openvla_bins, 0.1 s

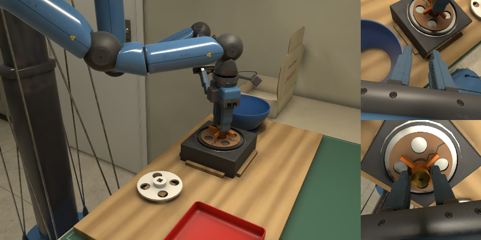R 120 11 931, -2 89 45, 34 43 -83, 36. L 107 -103 1063, 17 93 -33, -97 9 -22, 30. Base. Camera 557, 2 -89 -46

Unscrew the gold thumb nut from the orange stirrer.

128 128 128 128 128 128 0 128 128 128 128 128 128 81 128 128 128
